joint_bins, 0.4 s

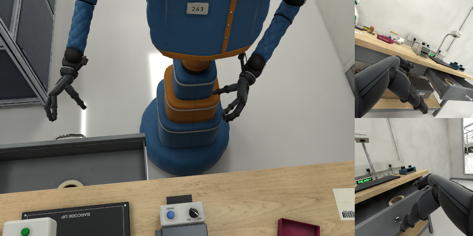R joints -45 22 20 90 22 22 67, 249 -518 152, 80 26 -53, 47 -83 31, 96, tips 17 -13 122, 29 106 124, 6 107 125, -18 107 121. L joints -25 26 -34 102 5 11 66, 265 50 155, 22 -88 -42, -97 -15 -19, 96, tips 17 13 122, 29 -106 124, 6 -107 125, -18 -107 121. Torso joints 528. Camera 837 -227 1208, -44 9 -89, 11 99 5

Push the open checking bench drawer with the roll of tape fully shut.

127 130 127 129 134 128 124 255 128 128 128 128 128 128 128 128 128 128 128 128 129 130 126 129 140 128 117 255 128 128 128 128 128 128 128 128 128 128 128 128 121
